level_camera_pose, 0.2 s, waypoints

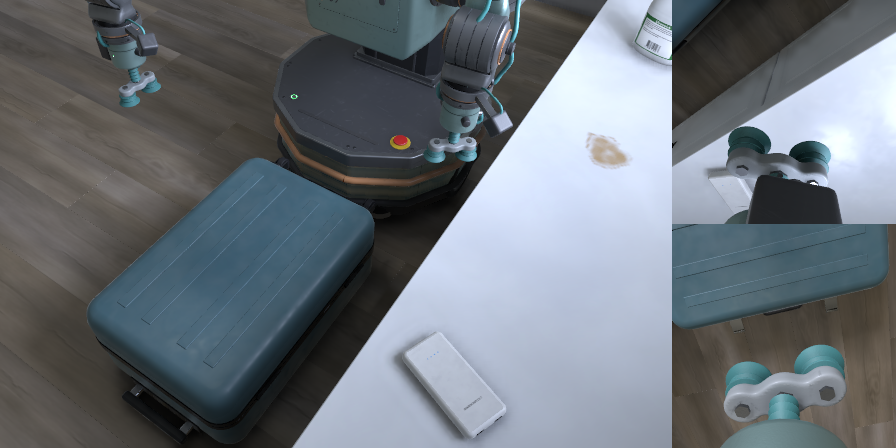R -327 582 764, 2 100 -8, -53 -5 -85, 40. L 167 586 621, -3 100 -3, 100 3 9, 40. Camera 1145, 0 77 64, 100 1 0
R418645441502600492447495415040 L542646405497600497600503509040

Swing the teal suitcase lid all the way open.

R418650441 L542652405
